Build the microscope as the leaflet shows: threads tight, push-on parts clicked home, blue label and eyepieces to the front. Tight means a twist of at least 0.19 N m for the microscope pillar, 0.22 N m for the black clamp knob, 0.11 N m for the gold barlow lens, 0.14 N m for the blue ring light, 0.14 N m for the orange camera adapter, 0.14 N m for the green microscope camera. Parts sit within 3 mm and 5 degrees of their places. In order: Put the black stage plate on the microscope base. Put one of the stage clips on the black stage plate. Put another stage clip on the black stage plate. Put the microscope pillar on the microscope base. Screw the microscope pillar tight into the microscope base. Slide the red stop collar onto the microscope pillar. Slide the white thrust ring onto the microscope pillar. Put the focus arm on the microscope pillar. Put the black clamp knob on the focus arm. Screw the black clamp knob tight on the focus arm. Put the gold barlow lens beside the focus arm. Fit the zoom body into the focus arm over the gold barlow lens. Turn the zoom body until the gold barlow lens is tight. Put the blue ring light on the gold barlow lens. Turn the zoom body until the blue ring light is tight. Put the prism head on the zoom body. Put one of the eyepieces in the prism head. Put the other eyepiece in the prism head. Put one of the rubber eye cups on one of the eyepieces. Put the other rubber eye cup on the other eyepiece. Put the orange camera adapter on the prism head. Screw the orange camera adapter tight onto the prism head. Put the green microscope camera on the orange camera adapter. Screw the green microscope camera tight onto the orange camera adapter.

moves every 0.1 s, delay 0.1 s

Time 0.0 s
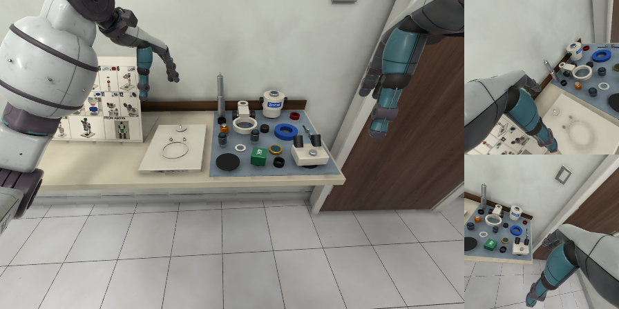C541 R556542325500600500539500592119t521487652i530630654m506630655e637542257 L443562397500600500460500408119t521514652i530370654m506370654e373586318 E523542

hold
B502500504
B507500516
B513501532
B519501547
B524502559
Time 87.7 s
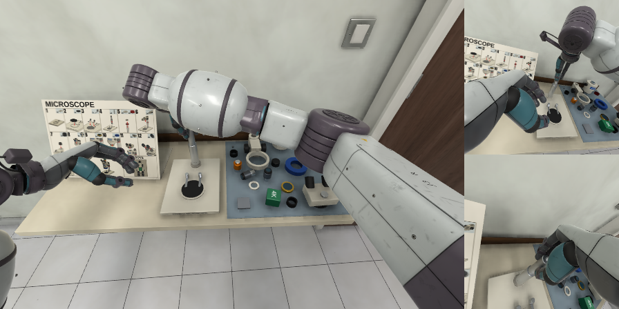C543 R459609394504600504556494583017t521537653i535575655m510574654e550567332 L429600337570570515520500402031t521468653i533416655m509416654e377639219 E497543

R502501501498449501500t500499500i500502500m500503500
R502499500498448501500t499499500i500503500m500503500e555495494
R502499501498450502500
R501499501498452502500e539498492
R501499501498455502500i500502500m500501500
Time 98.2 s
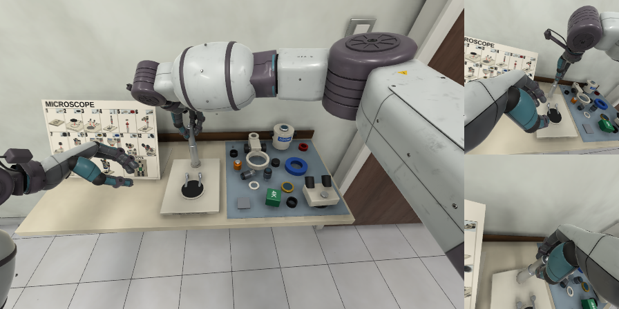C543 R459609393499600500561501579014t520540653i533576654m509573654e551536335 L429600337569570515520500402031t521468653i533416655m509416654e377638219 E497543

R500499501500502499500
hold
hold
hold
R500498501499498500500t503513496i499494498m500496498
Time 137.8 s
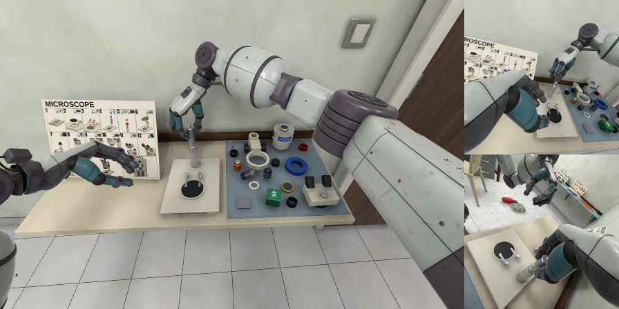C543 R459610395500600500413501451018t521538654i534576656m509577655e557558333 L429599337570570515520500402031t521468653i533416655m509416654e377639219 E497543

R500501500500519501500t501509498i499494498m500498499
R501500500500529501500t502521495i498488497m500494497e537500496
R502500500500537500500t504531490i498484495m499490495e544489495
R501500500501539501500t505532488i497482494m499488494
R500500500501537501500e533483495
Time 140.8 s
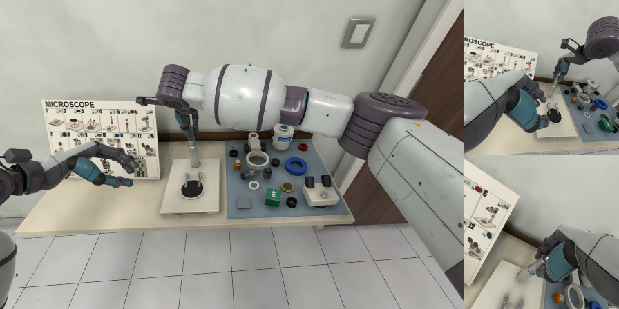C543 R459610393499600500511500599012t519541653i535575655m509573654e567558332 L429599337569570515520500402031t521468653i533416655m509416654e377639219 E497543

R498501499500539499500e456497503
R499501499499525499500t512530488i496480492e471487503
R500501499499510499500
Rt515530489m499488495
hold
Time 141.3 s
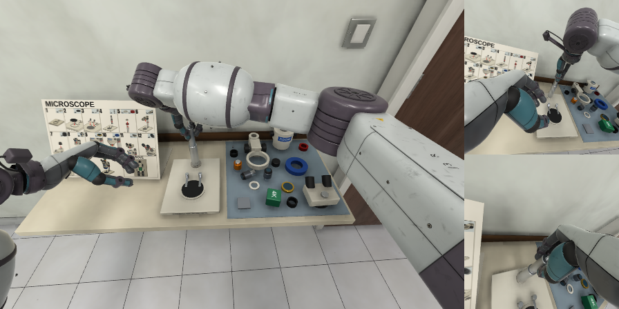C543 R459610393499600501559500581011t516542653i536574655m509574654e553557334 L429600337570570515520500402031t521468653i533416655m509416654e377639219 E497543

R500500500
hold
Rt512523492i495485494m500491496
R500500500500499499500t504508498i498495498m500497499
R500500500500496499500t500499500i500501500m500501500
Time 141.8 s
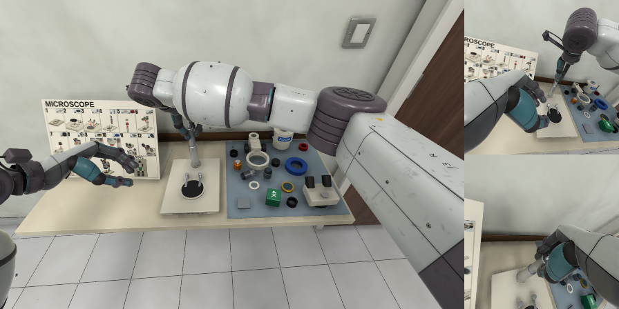C543 R459610393500600500559500581011t517542653i536574655m508574654e552557333 L429599337570570515520500402031t521468653i533416655m509416654e377639219 E497543

R501500500500491500500e509495501
R501500500500484500500t500499500m500501500
R501500501499471500500i500501500m500501500
R501501502499458501500t500498500i500502500m500503500e544494497
R501501501499451501500t502495500i499506499m500507500
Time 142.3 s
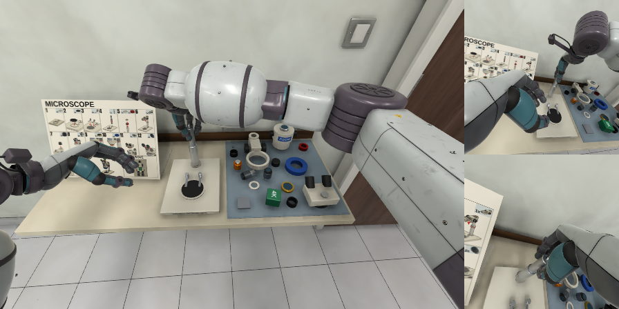C543 R459610393501600500527500596017t516539653i537577655m508576654e560555334 L429599337570570515520500402031t521468653i533416655m509416654e377639219 E497543

R501500501500450501500t504495500i498504499e548498492
R501500501500453502500t504497500i498502500m501503500
R501499501499456502500t503500500i498500500m501499500e530493494
R501500501499460502500
R501498502499463502500e513498497
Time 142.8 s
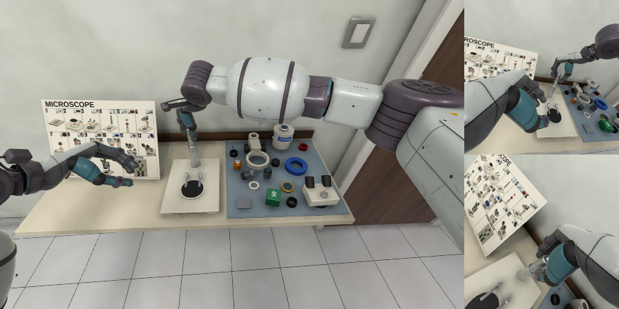C543 R459610394502600501444501583026t521535653i534581655m509581654e580552331 L429600337570570515520500402031t521468653i533416655m509416654e377639219 E497543

R500500501499466502500
R500499502499476502500
R500501500499489501500
hold
hold
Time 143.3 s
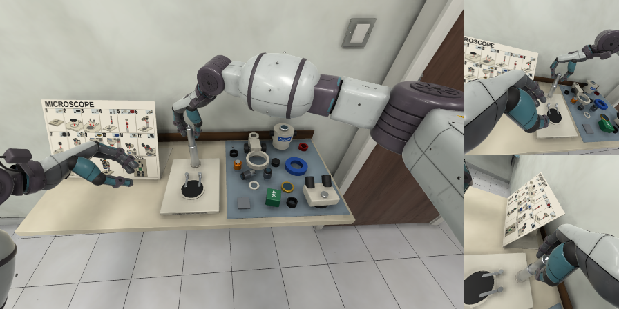C543 R459610394500600500415500552025t521535653i534581654m509580654e583552329 L429599337570570515520500402031t521468653i533416655m509416654e377639219 E497543

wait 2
Rt500501500i500498500m500498500
R500500500500502500500t500504500i500496500m500496500
R500500500500504500500i500496500m500496500
R500500500500505500500t500504500i500495500m500496500
R500500500500511500500t500499500i500501500m500496500
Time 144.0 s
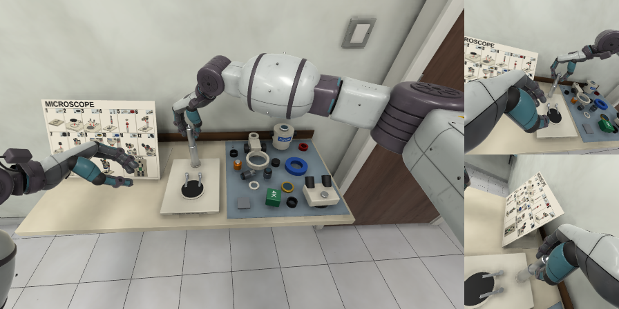C543 R459610394500600500416500555019t521538653i534578655m509577654e584553330 L429599337570570515520500402031t521468653i533416655m509416654e377639219 E497543

R500500500500519500500t501504499i499498499m500499499
R500501499500528500500t502516495i498492497m499495497e496508500
R500500499501535500500t503526491i498486496m499490495
R499500499501539500500t504528490i498485495m499488495
R499499500501537499500t507527490
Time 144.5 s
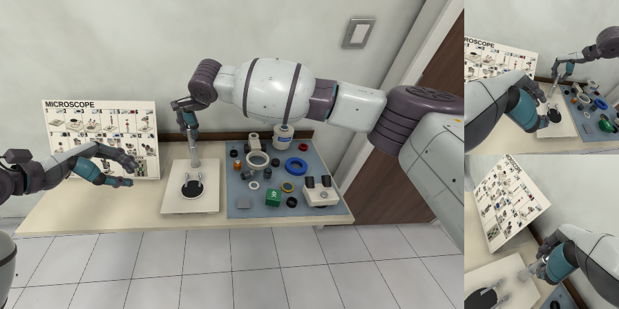C543 R459611394499600499445500584014t518541652i534576654m509574653e582555330 L429600337570570515520500402031t521468653i533416655m509416654e377639219 E497543

R500499500501524499500
R500499500t512526491m499488495
R500499500500502499500t513526491
hold
Rt514526491
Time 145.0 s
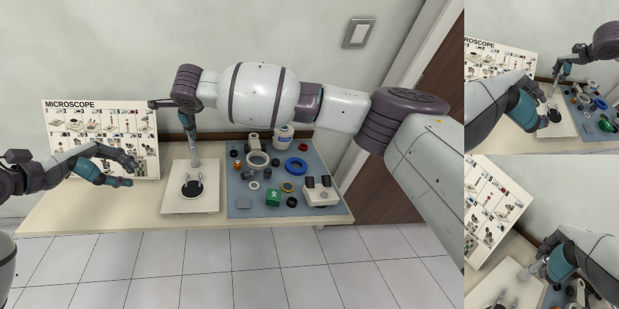C543 R459611393499600500477500597011t514542651i535575654m508574653e576556331 L429600337570570515520500402031t521468653i533416655m509416654e377639219 E497543

hold
R500499501500502500500t515526490i497487495
R500499501500507500500
R500499501500512500500t516526490i496487495
R500499501500515499500
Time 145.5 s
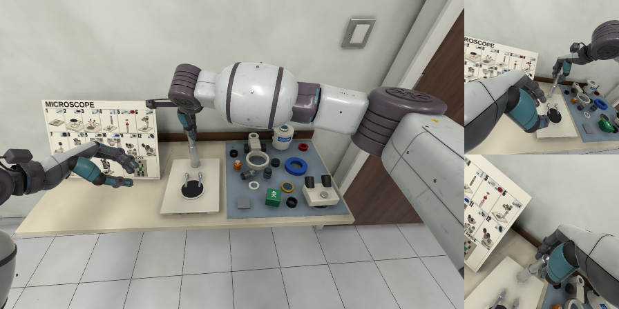C543 R459611393499600500483500599011t514543651i535574654m508573653e575556331 L429600337570570515520500402031t521468653i533416655m509416654e377639219 E497543

R500499501500515499500t517526490i496486495e486497503
R500499501500510499500
R500499501500505500500
Rt519527490
hold
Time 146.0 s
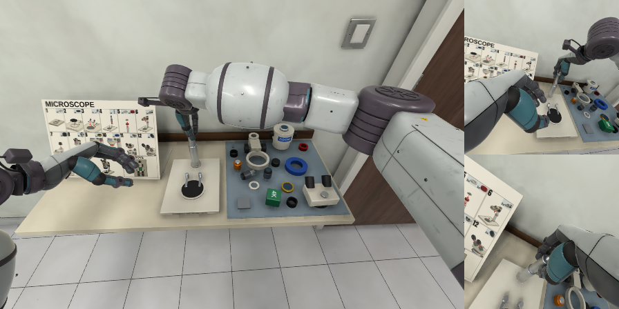C543 R459610393499600500499500600011t514542651i535575654m508573653e571555332 L429600337570570515520500402031t521468653i533416655m509416654e377639219 E497543

hold
Rt514521493i497489496m500492496
Rt505507499i499496499m500497499
Rt500499500i500501500m500501500
hold
Ri500501500m500501500
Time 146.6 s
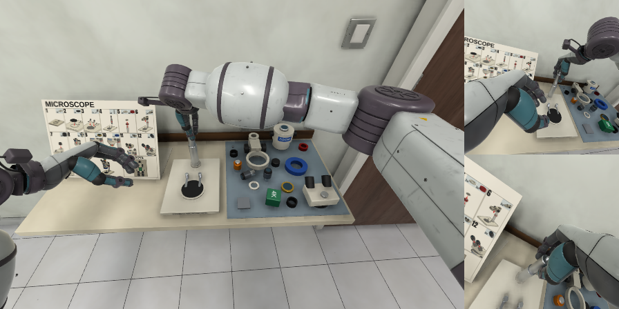C543 R459610394500600500500500600014t514540652i535576654m508574653e571555332 L429600337570570515520500402031t521468653i533416655m509416654e377639219 E497543

Rt501500500i500501500m500502500
Rt501498500i500503500m500504500
Rt503493500i499508500m500508500
Rt506488500i499510500m500511501
Rt505488501i499511500m501512501
Rt504489501i500511500m501512501
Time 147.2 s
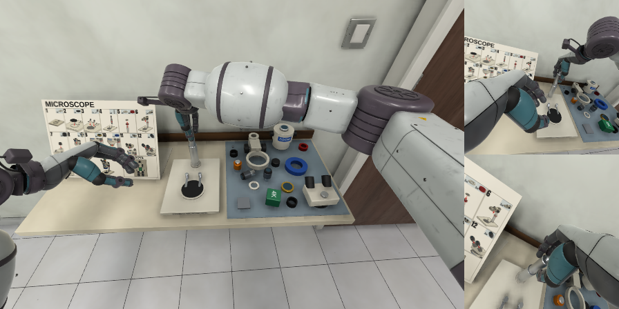C543 R459610394500600500500500600030t517533652i534584654m508582653e570555332 L429600337570570515520500402031t521468653i533416655m509416654e377639219 E497543

Rt502490501i500511501m501511501
Ri500507500m500508500
hold
Rt500498500
hold
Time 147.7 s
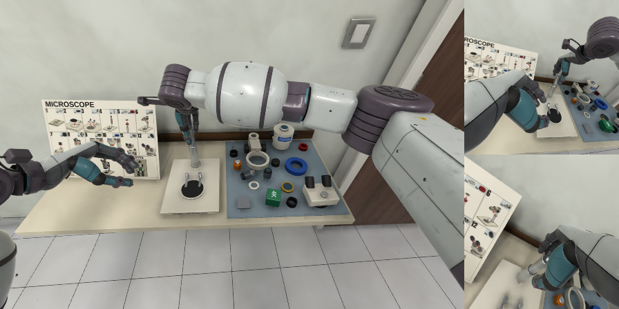C543 R459610394500600500500500600059t521519653i534598654m509598654e570555332 L429600337570570515520500402031t521468653i533416655m509416654e377639219 E497543

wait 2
R500497500
R500484499
R501470500
R507464501e506480501
R517467504e514480499
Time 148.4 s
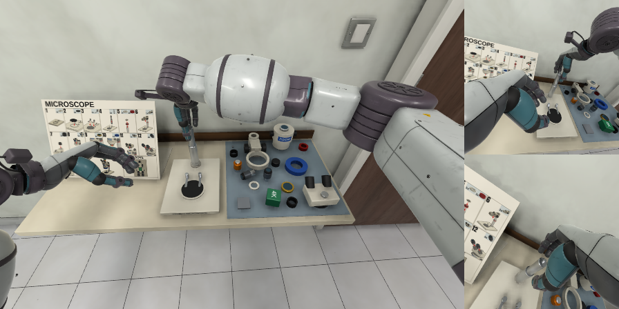C543 R459604394500600500500500600060t521518653i534598654m509598654e571552332 L429600337570570515520500402031t521468653i533416655m509416654e377639219 E497543

R534477508e529486495
R547487512500499500500e540494491
R554492514499498500500e545497488
R554492514499498500500e542497487
R554494513500498500500e542499485
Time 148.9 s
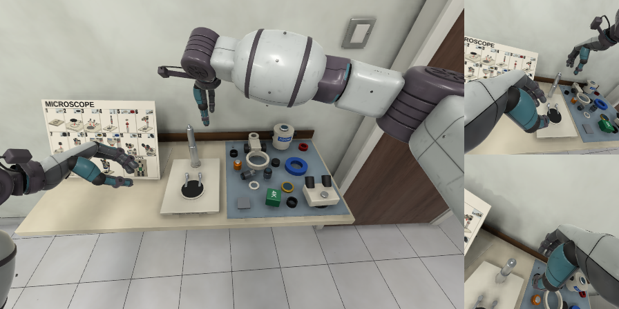C543 R478592398500600500499500600060t521518653i534598654m509598654e586546329 L429599337570570515520500402031t521468653i533416655m509416654e377639219 E497543

R553496513e542498483
R554497513500499500500
R554497513499498500500
R554499513e536501480
R554500514500499500500e532499481
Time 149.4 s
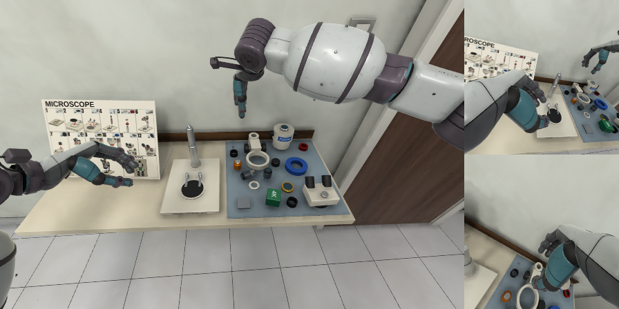C543 R507590405500600500496500600060t521518653i534598654m509598654e608546320 L429599337570570515520500402031t521468653i533416655m509416654e377639219 E497543

R554502514500499500500e531501480
R554506513500498500500e529503480
R553512513e527505480
R551517513500499500500e524507481
R548525512500498500500e521510482
